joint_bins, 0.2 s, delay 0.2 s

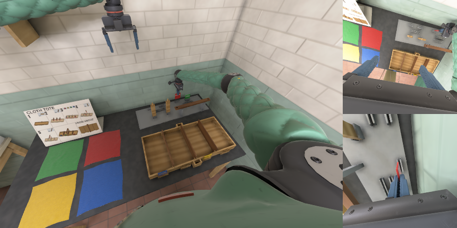R joints 72 35 -93 52 86 -70 -73, 988 -411 130, 0 0 -100, 100 2 0, 4. L joints 107 23 -90 90 -75 96 -112, 797 -27 658, 0 0 -100, 0 -100 0, 110. Torso joints 927. Base. Head -20 48. Camera 145 -30 863, 62 -23 -75, -34 -94 0

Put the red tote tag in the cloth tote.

133 141 128 153 126 122 140 0 128 128 128 128 128 128 128 255 128 128 128 128 128 128
